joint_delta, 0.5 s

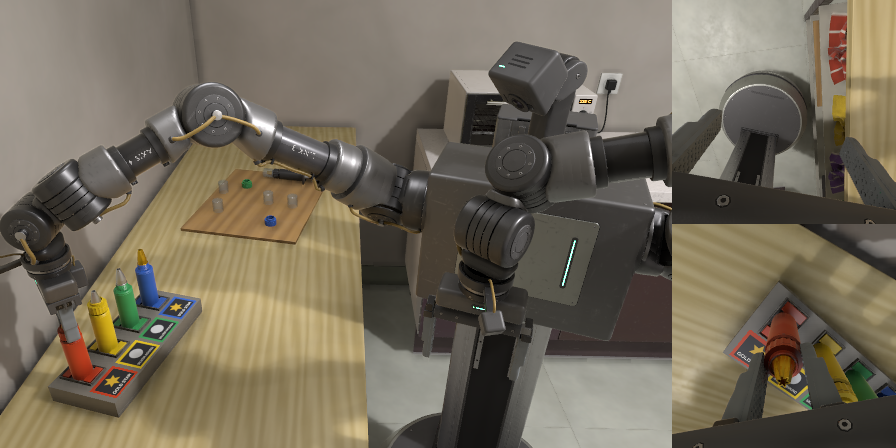R joints -42 140 -16 65 -30 58 -35, 489 -693 143, 0 1 -100, -52 -86 0, 31. L joints 138 -5 -105 105 -56 41 -154, 384 -45 214, 0 0 -100, 0 -100 0, 110. Torso joints 621. Base. Camera 972 -28 742, -81 -31 -49, -36 93 1

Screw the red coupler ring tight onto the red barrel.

R476457638444280461989469 L500499500499500500500500 B500500500
